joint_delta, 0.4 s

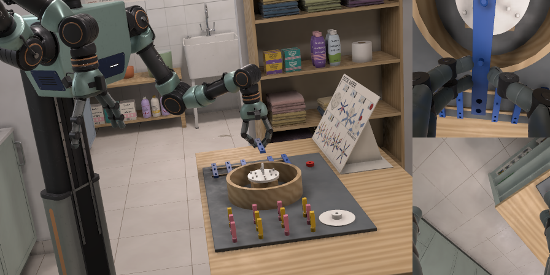R joints -17 143 117 -46 52 110, 430 -359 432, 0 0 -100, 0 100 0, 126, tips 0 -75 146, 12 74 147, -12 74 147. L joints 9 20 103 18 -108 40, 467 340 167, 6 4 -100, -81 -58 -7, 12, tips 0 14 144, 12 -15 146, -12 -14 146. Torso joints 937. Base. Camera 1359 -1276 789, -54 79 -30, 84 53 -12

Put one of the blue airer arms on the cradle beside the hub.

R501499501500500501500 L620290367280505458489t500475487i500522490m500522490 B500500500
